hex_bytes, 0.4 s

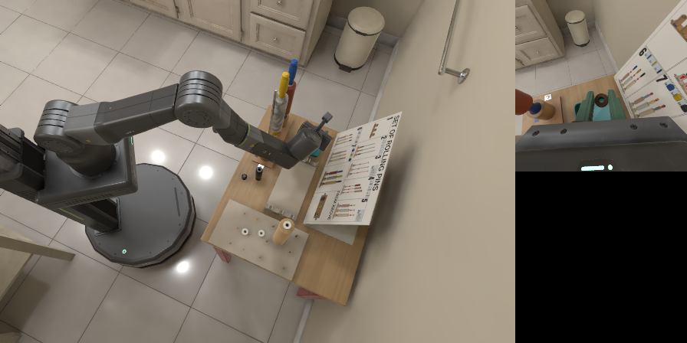R 273 949 559, 45 67 59, 80 0 -60, 23. Base. Camera 1092, 4 92 38, 100 -4 0

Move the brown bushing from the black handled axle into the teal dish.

5C1752AB99417EB6E2D52800800800
